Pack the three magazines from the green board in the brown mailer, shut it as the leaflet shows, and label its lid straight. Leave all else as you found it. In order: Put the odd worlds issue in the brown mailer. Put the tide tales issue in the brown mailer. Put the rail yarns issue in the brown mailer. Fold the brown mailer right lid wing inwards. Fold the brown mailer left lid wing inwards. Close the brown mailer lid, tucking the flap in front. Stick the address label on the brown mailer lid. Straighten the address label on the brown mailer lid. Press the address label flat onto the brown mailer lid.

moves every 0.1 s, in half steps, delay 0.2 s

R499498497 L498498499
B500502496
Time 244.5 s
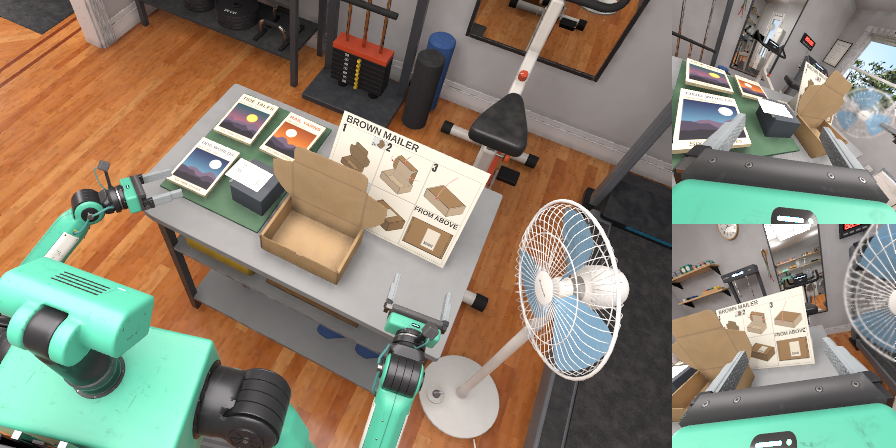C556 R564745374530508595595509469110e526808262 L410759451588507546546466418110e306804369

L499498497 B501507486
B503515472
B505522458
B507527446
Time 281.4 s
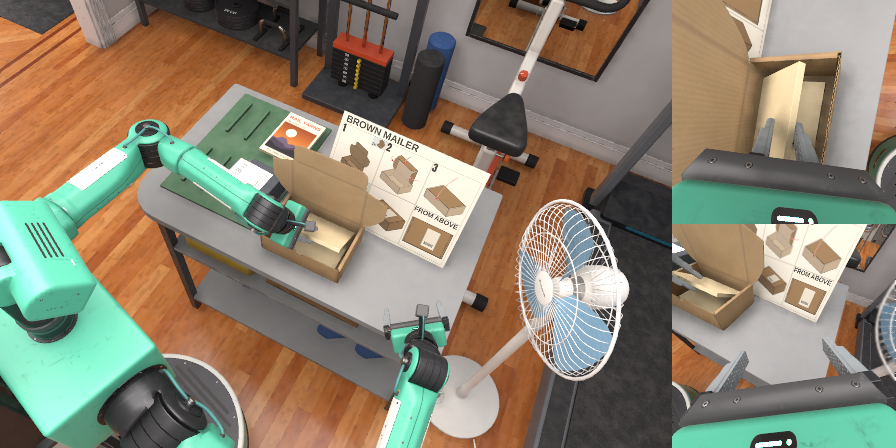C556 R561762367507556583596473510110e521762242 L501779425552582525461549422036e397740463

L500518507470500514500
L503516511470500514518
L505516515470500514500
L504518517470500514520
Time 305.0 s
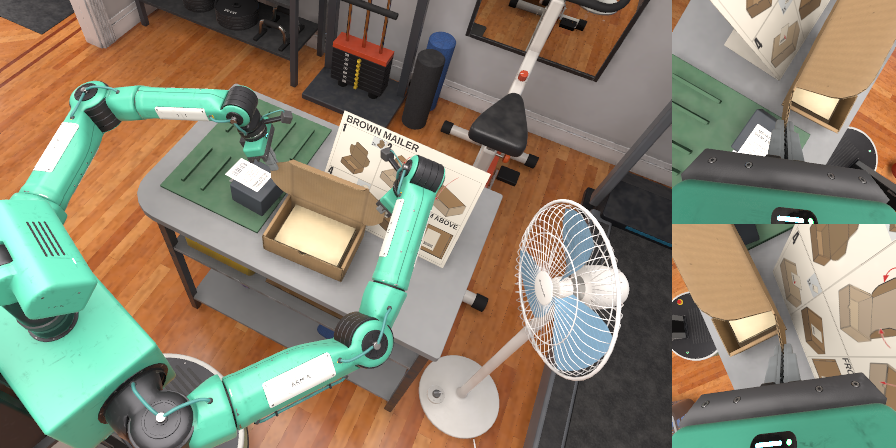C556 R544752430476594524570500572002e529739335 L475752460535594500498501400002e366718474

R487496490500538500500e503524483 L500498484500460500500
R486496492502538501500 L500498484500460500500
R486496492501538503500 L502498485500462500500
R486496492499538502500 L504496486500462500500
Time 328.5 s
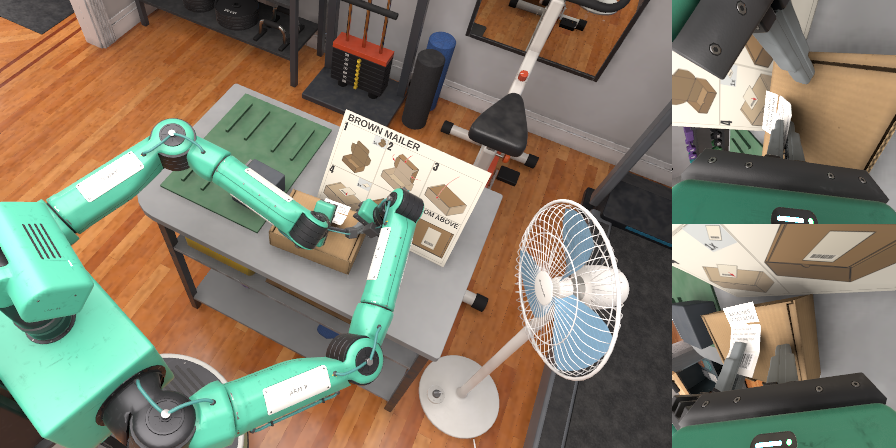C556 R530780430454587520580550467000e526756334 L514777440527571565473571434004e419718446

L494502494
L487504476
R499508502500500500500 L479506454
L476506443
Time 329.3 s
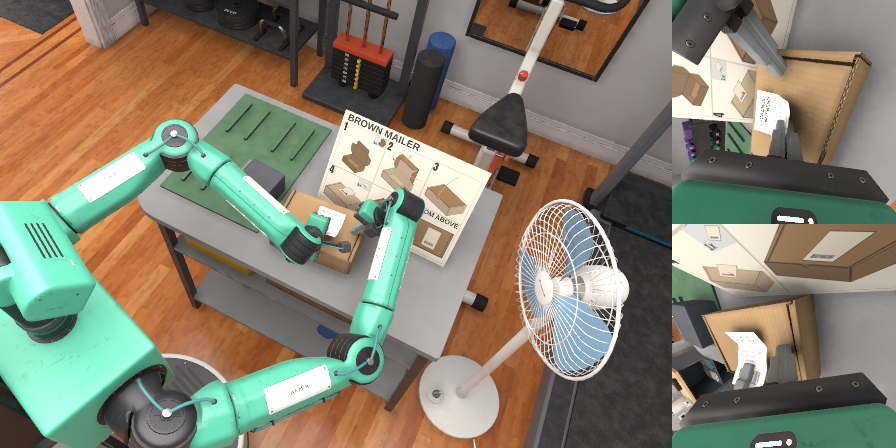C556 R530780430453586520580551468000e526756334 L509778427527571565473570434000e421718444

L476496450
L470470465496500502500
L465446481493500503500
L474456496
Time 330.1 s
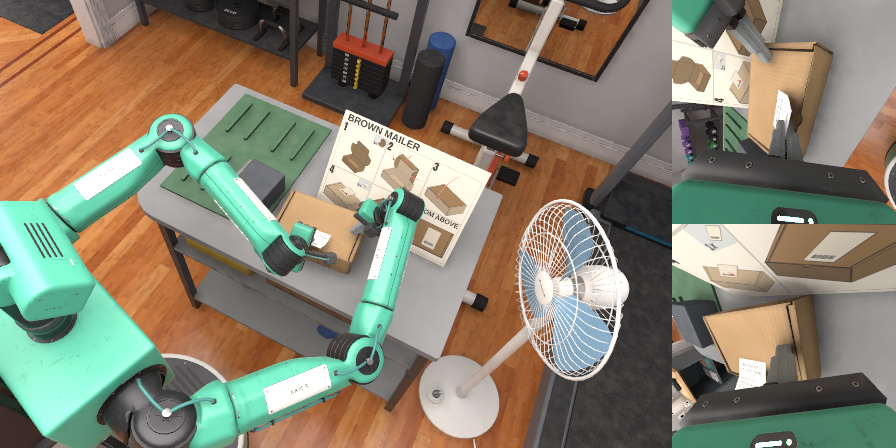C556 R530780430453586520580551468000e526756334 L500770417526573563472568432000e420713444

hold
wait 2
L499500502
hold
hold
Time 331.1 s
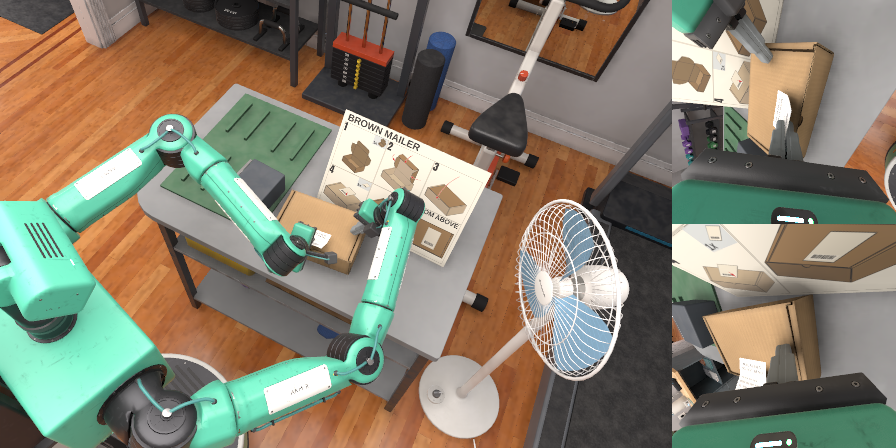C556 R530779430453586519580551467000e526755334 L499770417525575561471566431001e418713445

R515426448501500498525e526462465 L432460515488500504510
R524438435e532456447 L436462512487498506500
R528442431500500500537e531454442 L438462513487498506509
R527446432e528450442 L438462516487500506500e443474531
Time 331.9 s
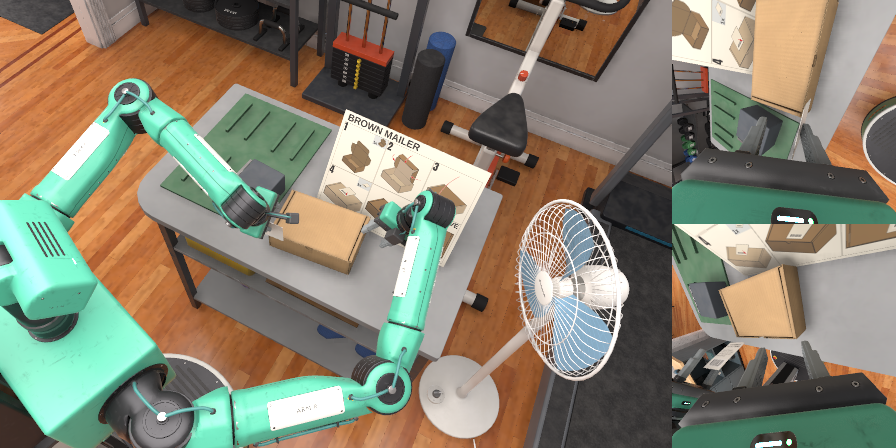C556 R540752406454586520580550467050e537737312 L472753424520586546467550420050e393701461

R505490489 L486492503
hold
hold
hold
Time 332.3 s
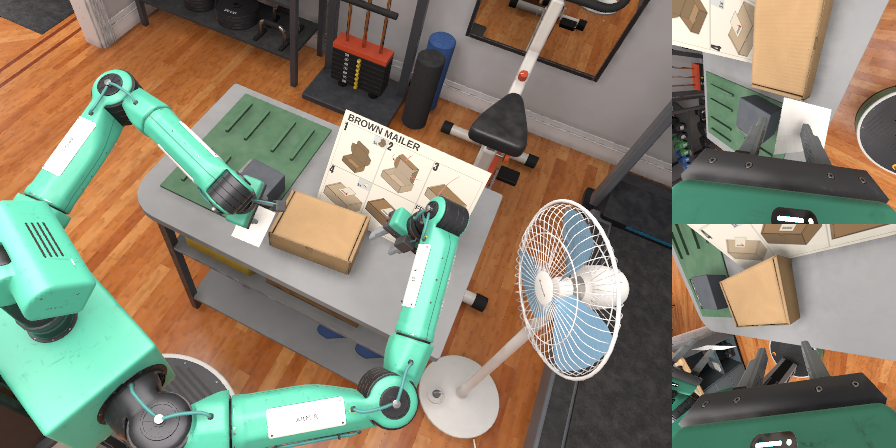C556 R542748401453586520580551467050e538734308 L468751426518588543466547418050e389700463

hold
R496498500
R493498500 L497500498
hold
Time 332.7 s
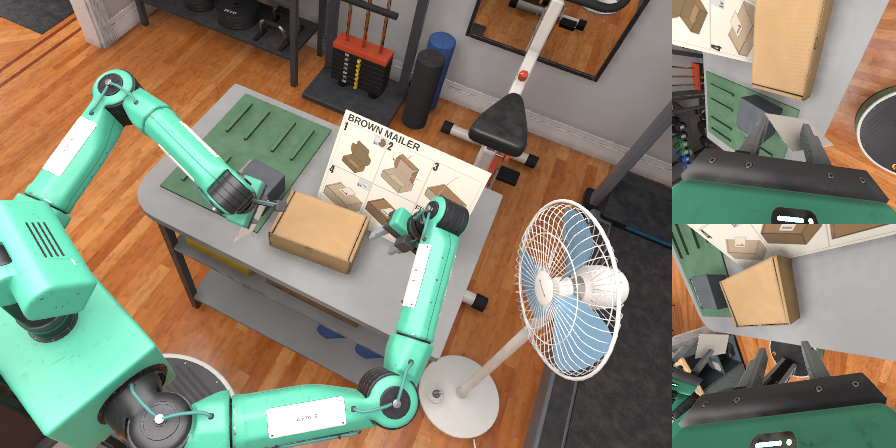C556 R542748401453586519580551467050e538734308 L468751425518588543466547418050e389700463

L496498500
hold
R497498501
hold
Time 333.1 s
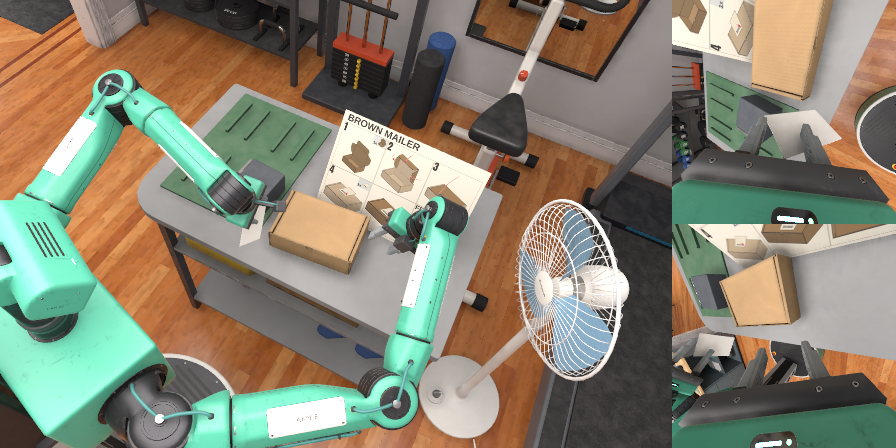C556 R542748401453586519580551467050e538734308 L467751425518588543466547418050e389700463

hold
hold
hold
hold
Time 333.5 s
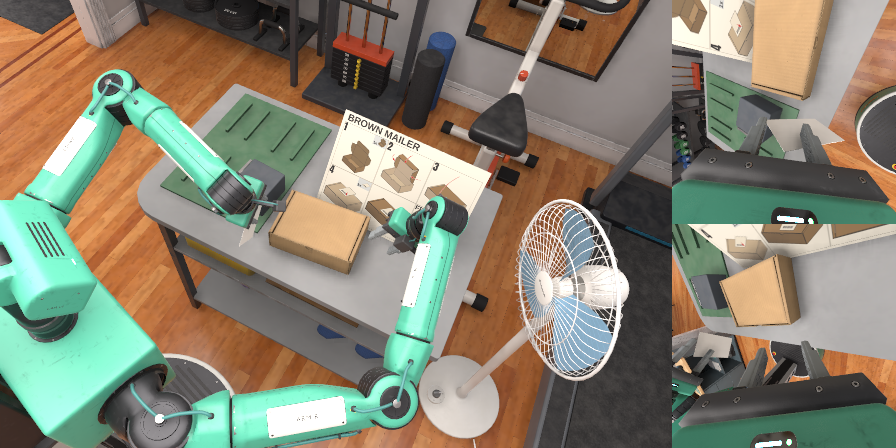C556 R542748401453586519580551467050e538734308 L467751425518588543466547418050e389700463

hold
hold
hold
hold
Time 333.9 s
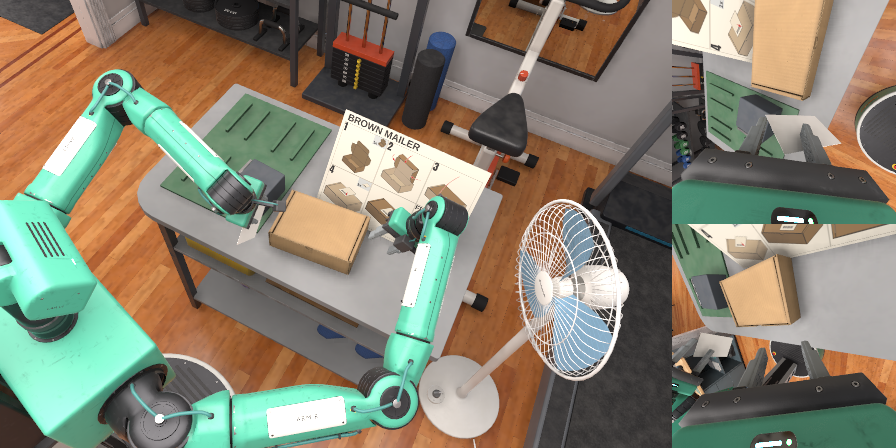C556 R542748401453586519580551467050e538734308 L467751425518588543466547418050e389700463

hold
hold
hold
hold
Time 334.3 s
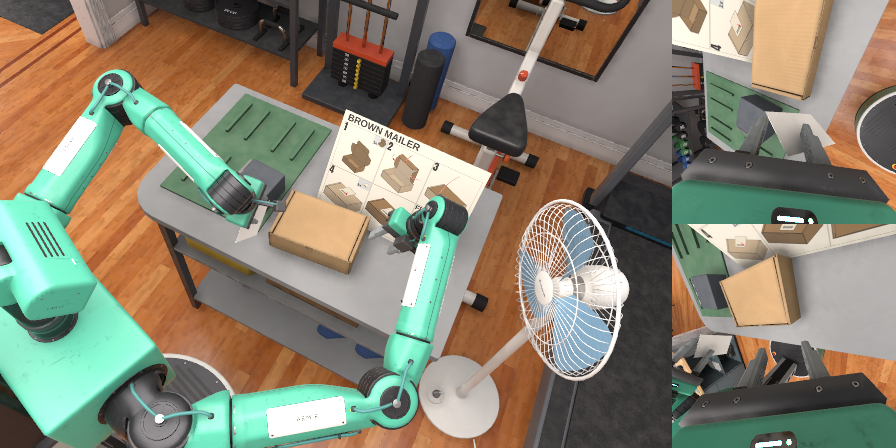C556 R542748401453586519580551467050e538734308 L467751425518588543466547418050e389700463

hold
hold
hold
hold
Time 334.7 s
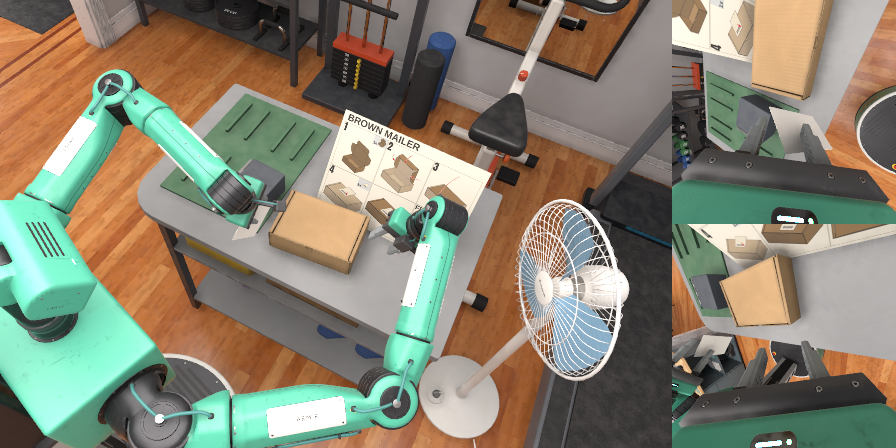C556 R542748401453586519580551467050e538734308 L467751425518588543466547418050e389700463

hold
hold
hold
hold
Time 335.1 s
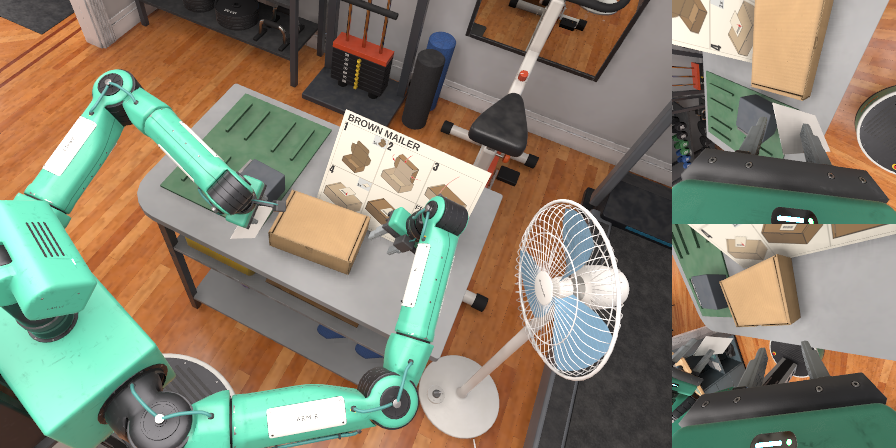C556 R542748401453586519580551467050e538734308 L467751425518588543466547418050e389700463

hold
hold
hold
hold
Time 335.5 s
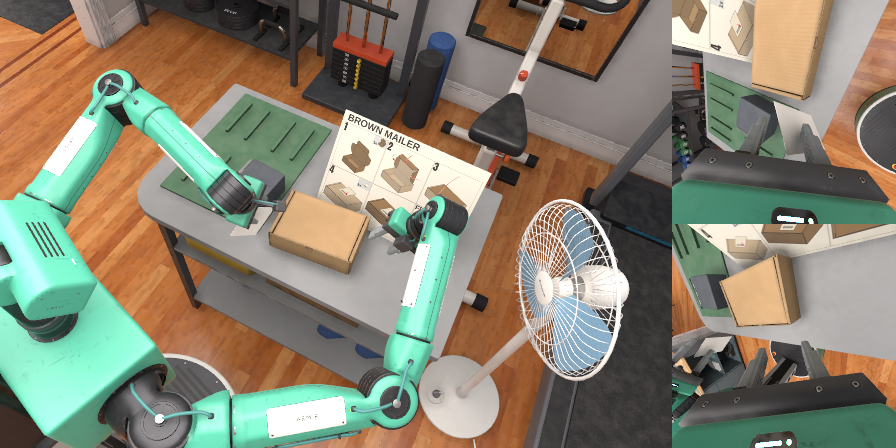C556 R542748401453586519580551467050e538734308 L467751425518588543466547418050e389700463

hold
hold
hold
hold
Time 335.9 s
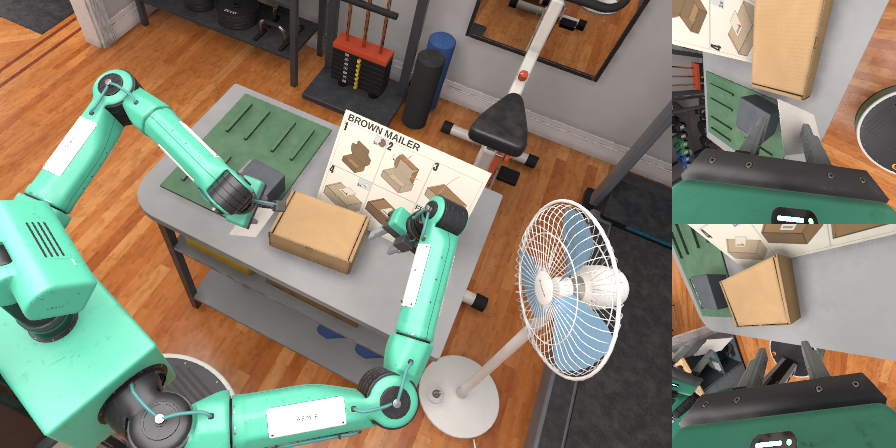C556 R542748401453586519580551467050e538734308 L467751425518588543466547418050e389700463

hold
hold
hold
hold
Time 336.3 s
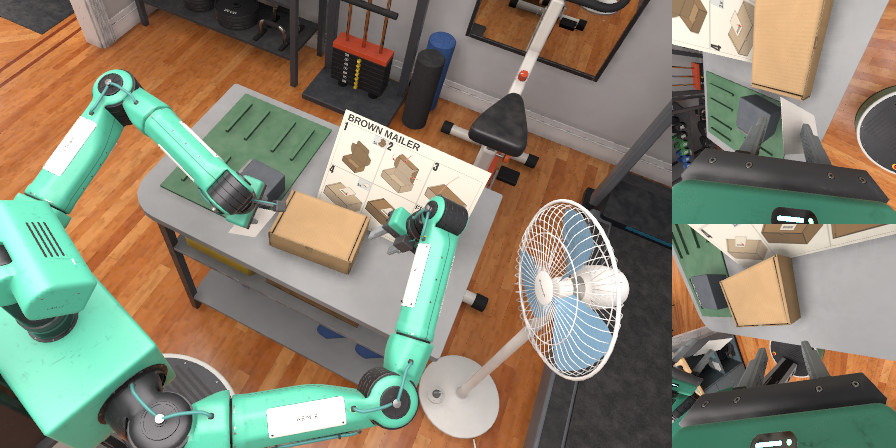C556 R542748401453586519580551467050e538734308 L467751425518588543466547418050e389700463

hold
hold
hold
hold
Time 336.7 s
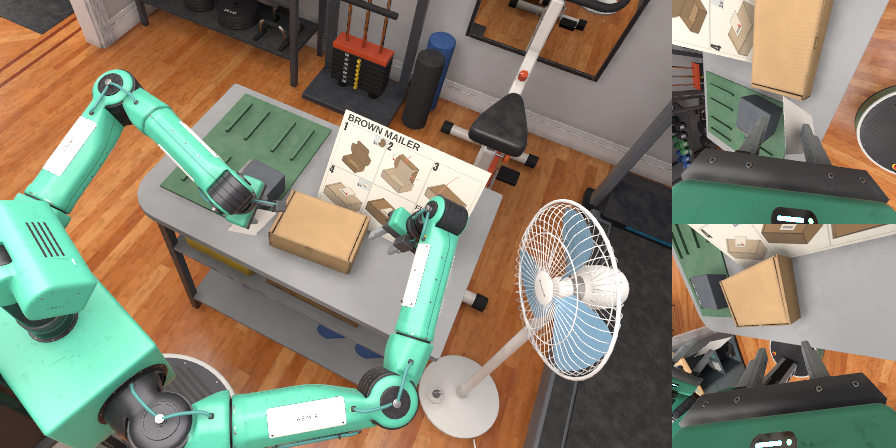C556 R542748401453586519580551467050e538734308 L467751425518588543466547418050e389700463

hold
hold
hold
hold
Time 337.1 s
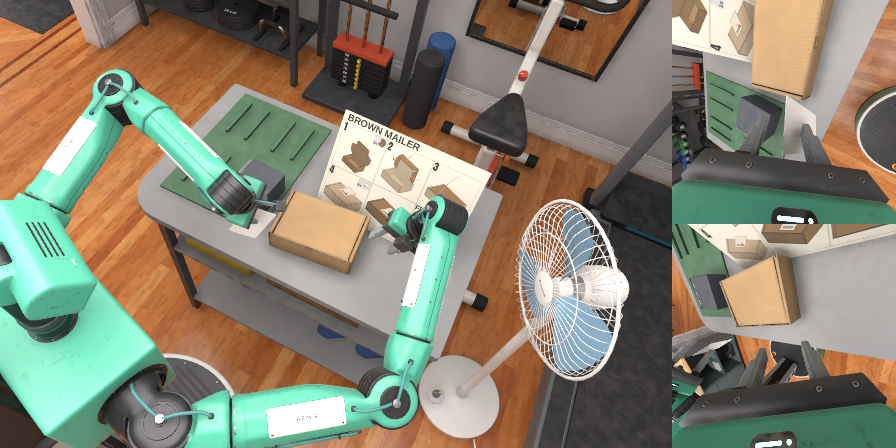C556 R542748401453586519580551467050e538734308 L467751425518588543466547418050e389700463

hold
hold
hold
hold
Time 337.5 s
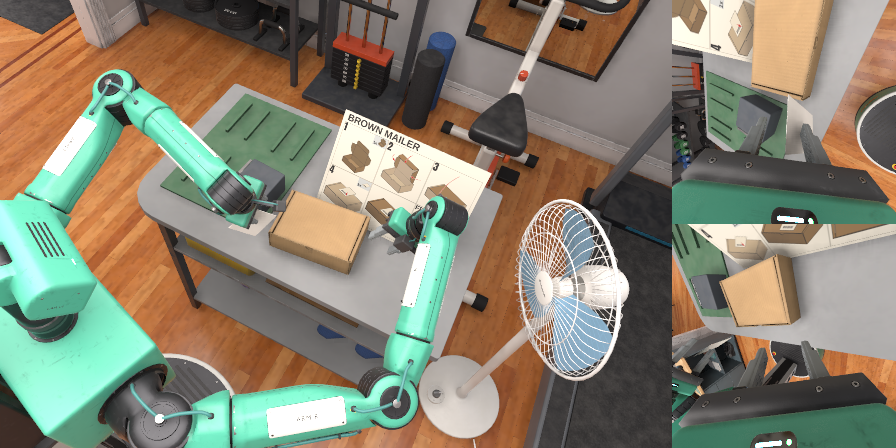C556 R542748401453586519580551467050e538734308 L467751425518588543466547418050e389700463

hold
hold
hold
hold
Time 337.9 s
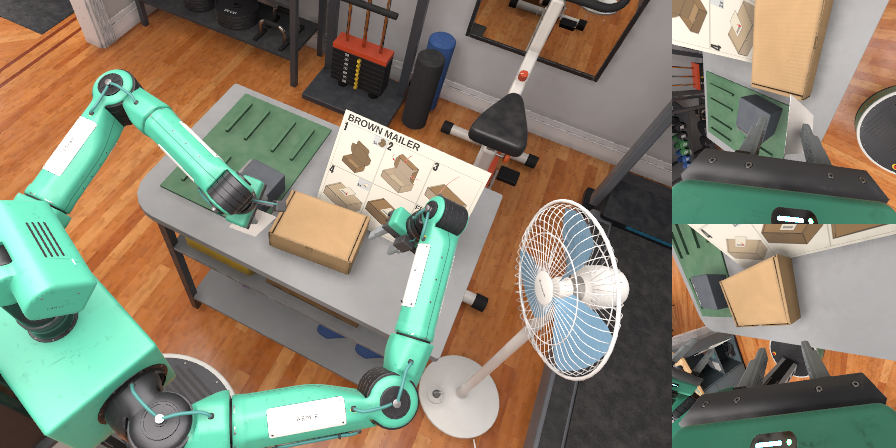C556 R542748401453586519580551467050e538734308 L467751425518588543466547418050e389700463

hold
hold
hold
hold
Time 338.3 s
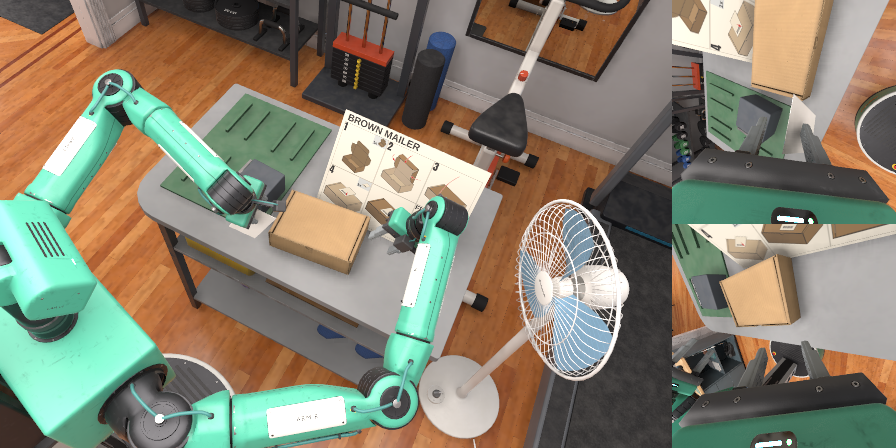C556 R542748401453586519580551467050e538734308 L467751425518588543466547418050e389700463

hold
hold
hold
hold
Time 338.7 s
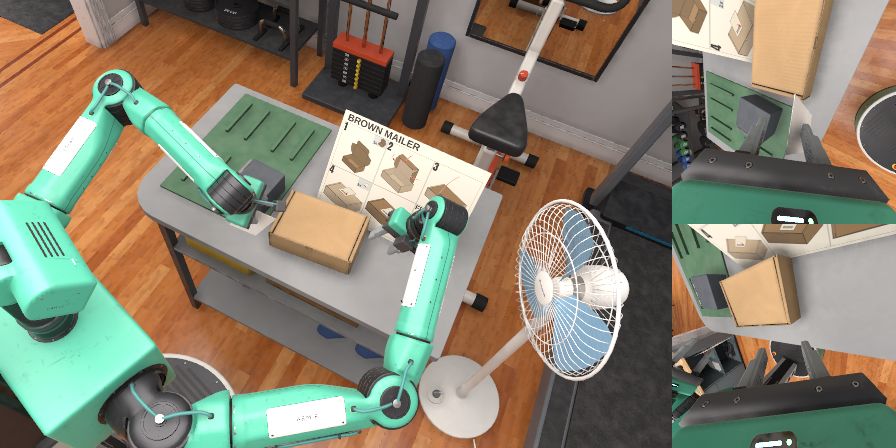C556 R542748401453586519580551467050e538734308 L467751425518588543466547418050e389700463

hold
hold
hold
hold
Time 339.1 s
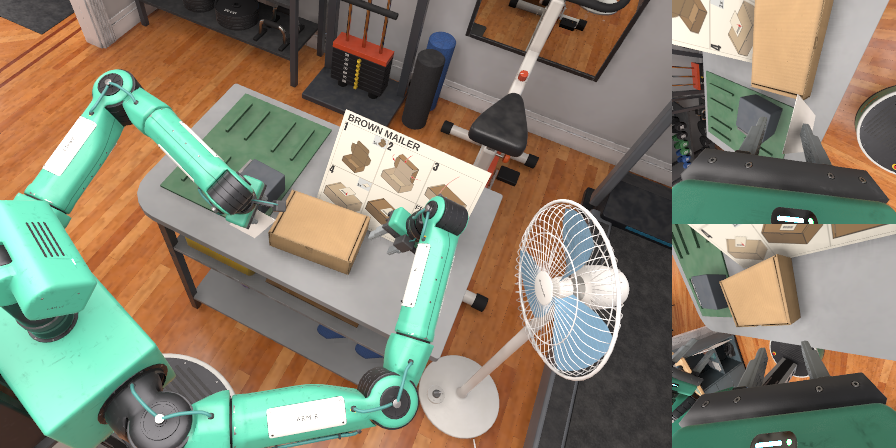C556 R542748401453586519580551467050e538734308 L467751425518588543466547418050e389700463

hold
hold
hold
hold
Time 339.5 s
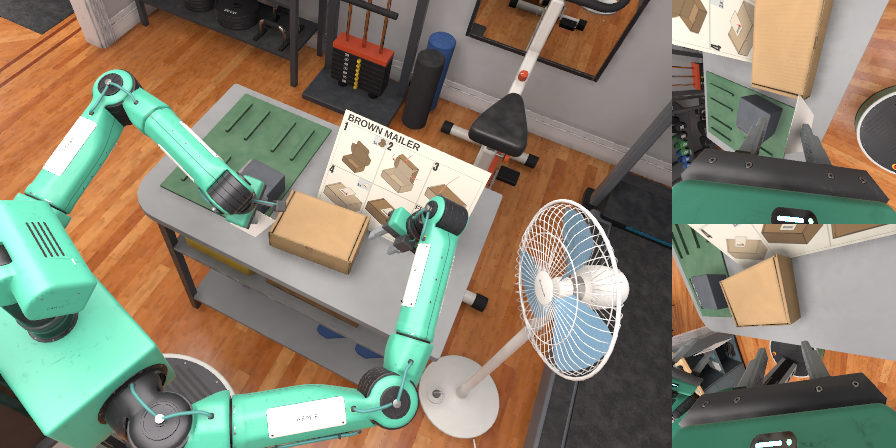C556 R542748401453586519580551467050e538734308 L467751425518588543466547418050e389700463

hold
hold
hold
hold
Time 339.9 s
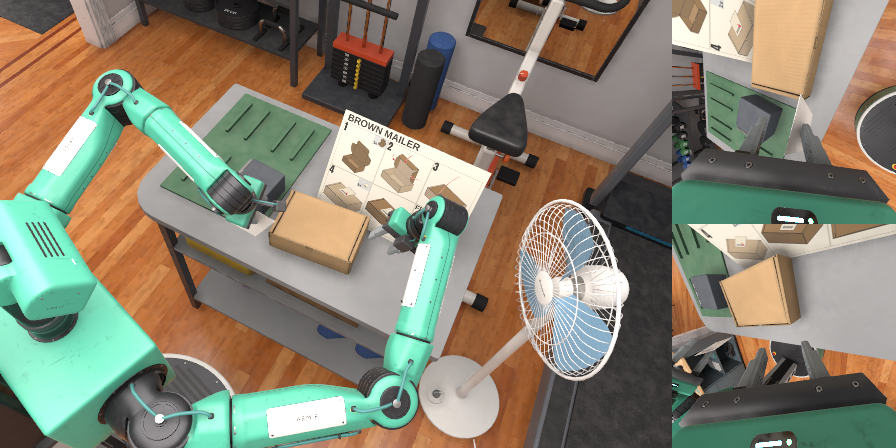C556 R542748401453586519580551467050e538734308 L467751425518588543466547418050e389700463

hold
hold
hold
hold
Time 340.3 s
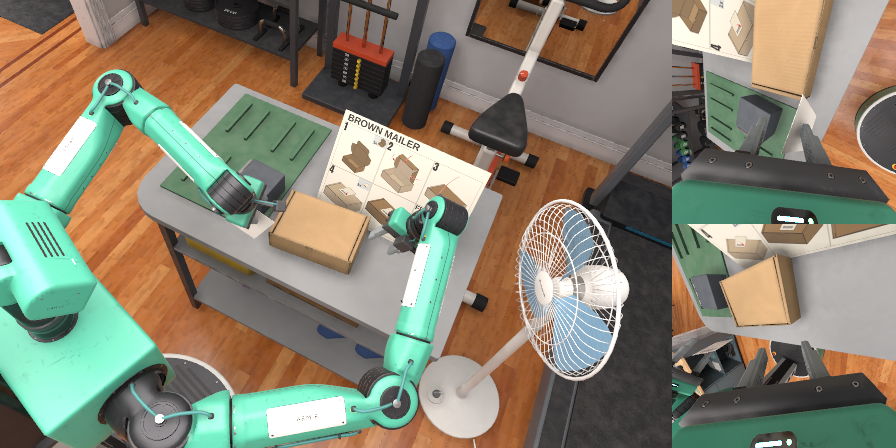C556 R542748401453586519580551467050e538734308 L467751425518588543466547418050e389700463

hold
hold
hold
hold
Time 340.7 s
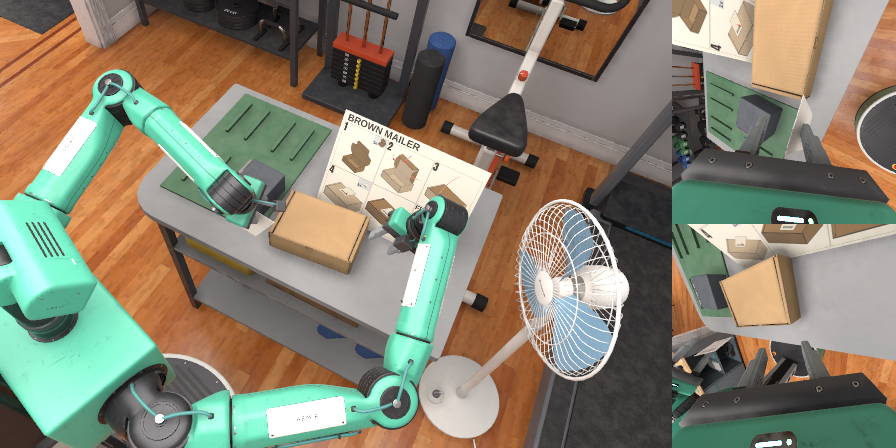C556 R542748401453586519580551467050e538734308 L467751425518588543466547418050e389700463

L498498499500500500475
hold
hold
L496498500
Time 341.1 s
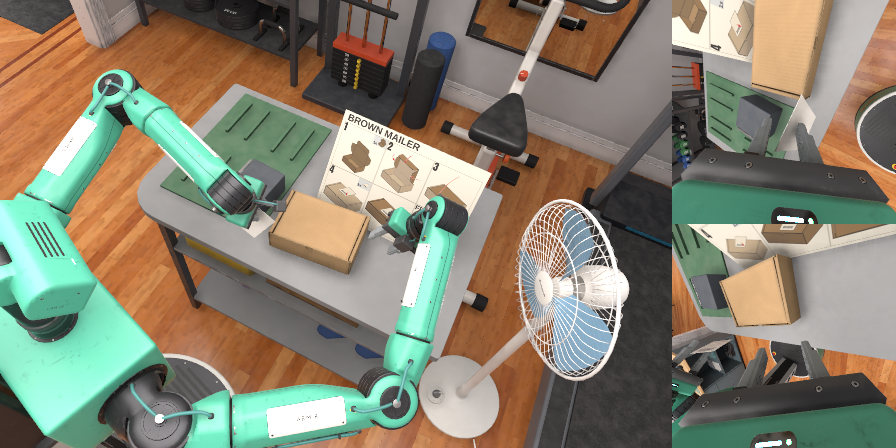C556 R542748401453586519580551467050e538734308 L468751425518588543466547418027e389700463

L496498500500500500490
L497498501500500500475
hold
hold
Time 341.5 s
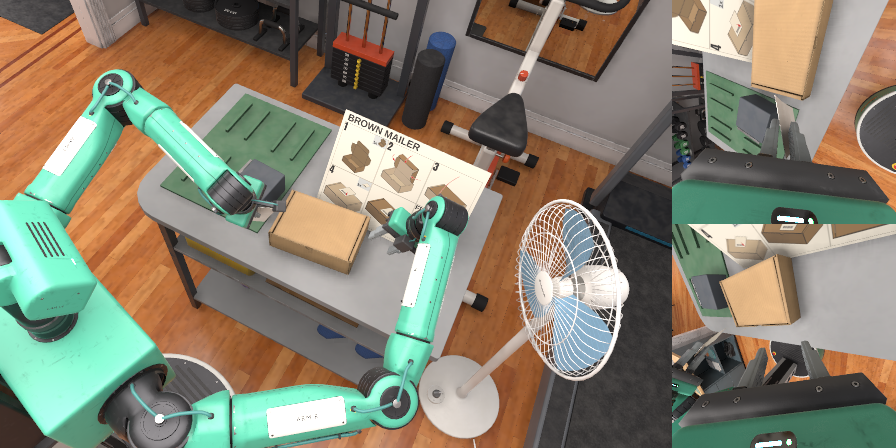C556 R542748401453586519580551467050e538734308 L467751425518588543466547418000e389700463

hold
hold
R494508522501498498491 L526506504507506488500
R489518545501498498483 L553512509515512479500
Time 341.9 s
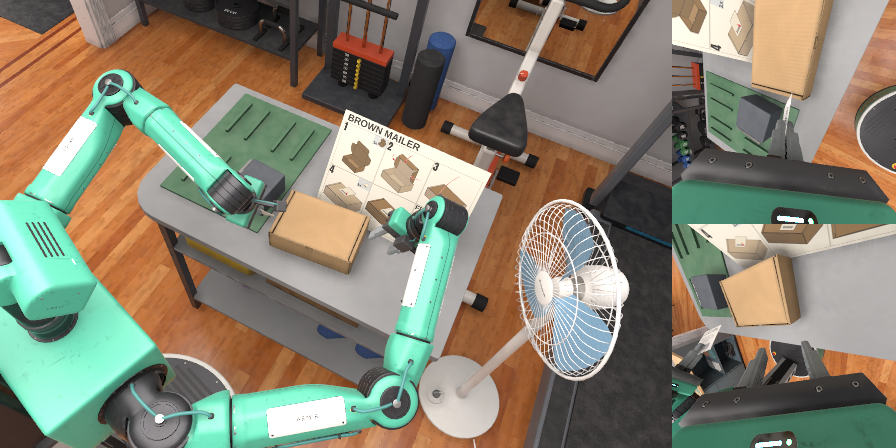C556 R542748401453586519580551467050e538734308 L468751425518588543466547418000e389700463

R488524554 L564516514518516474500
R489524552500500500492 L564516514518516474500
R488524551 L562514510518516474500
R488524551500500500491 L565512509519518472500
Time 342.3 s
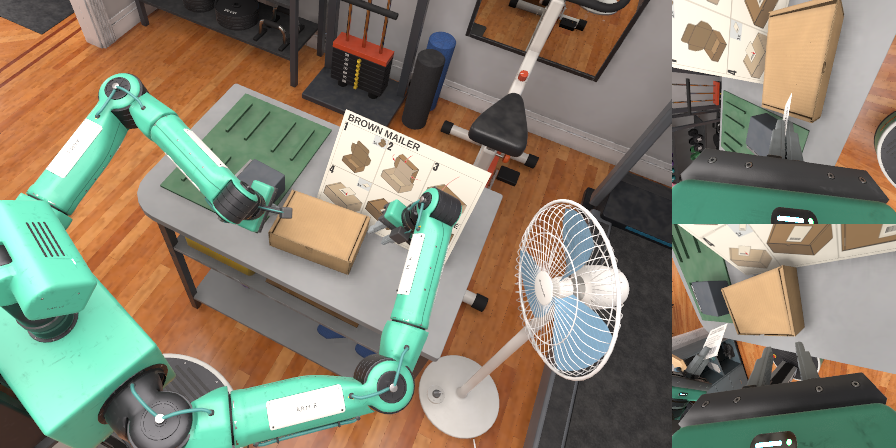C556 R540753412453586519580550468025e536735318 L480754428536578551468562428000e393703462

R488524551 L564512511519518472500
R486522553501498498493 L564514511518518474500
R486522553 L564512511520516475500
R488524551499498497491 L564510511520516475500
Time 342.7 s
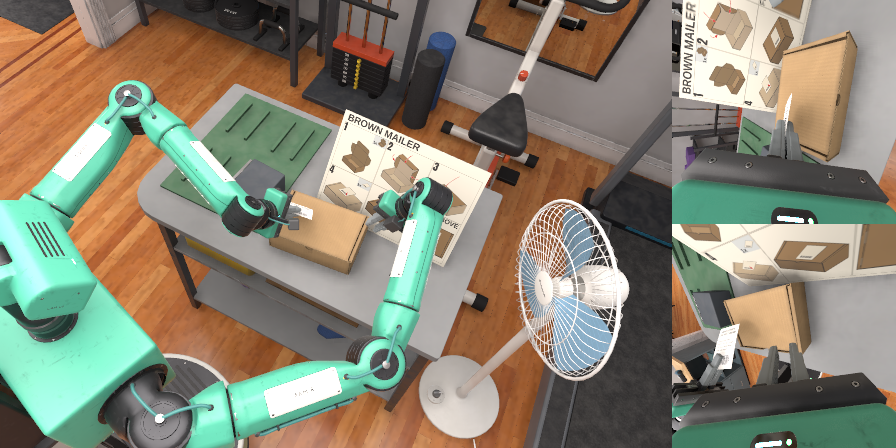C556 R538758422453586519580551468009e534736325 L493757430554564555472575440000e396706461

R489524549 L563512508518518474500
R490522548500500500500 L557510507517516475500e517528496
R491512530 L533506504510510483500e512518496
L512500500
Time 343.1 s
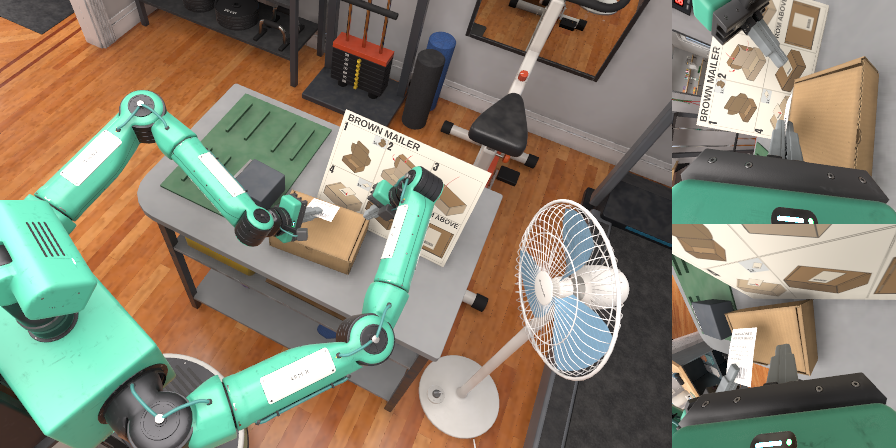C556 R536764434453586518581550469000e527735339 L508760433572543555482588455000e401713460

L499498497501502498500
hold
hold
hold
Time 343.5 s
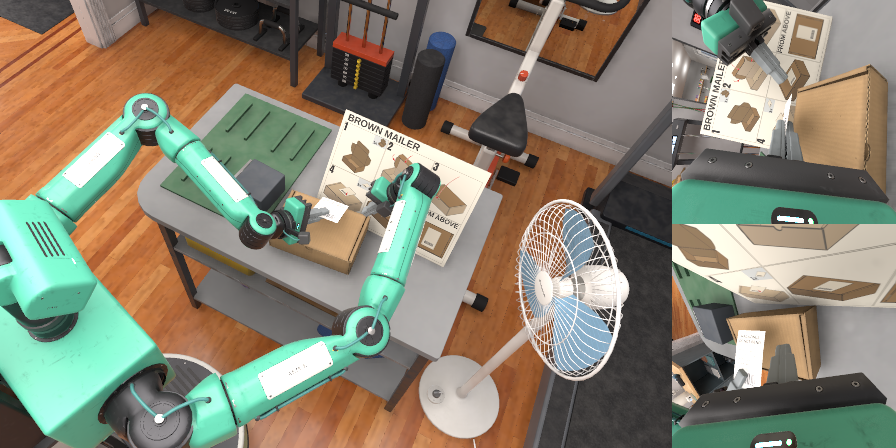C556 R536764435453587518581550469000e527735341 L510760432574540554484589457000e401713460

R498500499 L499498502
R498500499 L499498502
hold
hold
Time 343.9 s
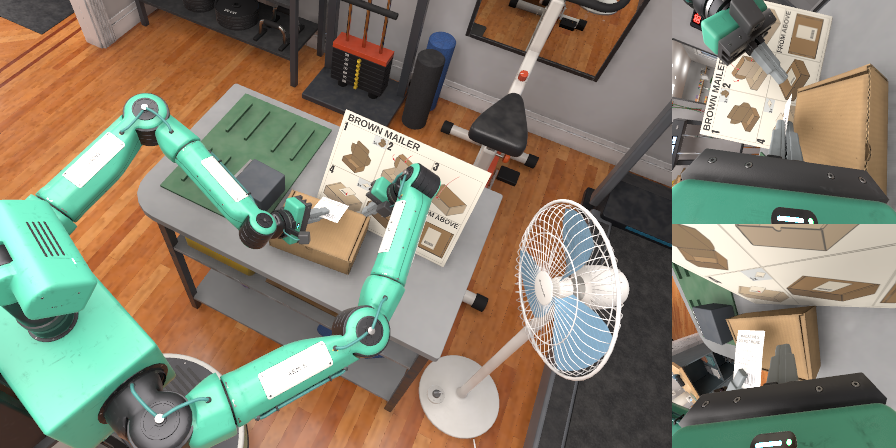C556 R536765435453587518581550469000e527735341 L510760433574540554484589457000e401713460

R498498499 L498518496
R496498500 L497538493500498500500
R478506505 L498544492
R460514511 L498536492501498498500
R450516512 L495530492
